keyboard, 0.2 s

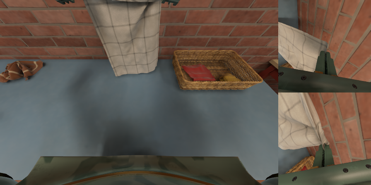R 90 80 477, -8 54 84, 11 -83 55, 3. L -197 78 476, 26 54 80, 0 -83 56, 3. Base. Head 0 56. Camera 496, 0 83 56, 100 0 0

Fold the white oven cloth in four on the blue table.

R> f21 s21 k4 e1 j1 x2 L> f21 s21 k4 x3
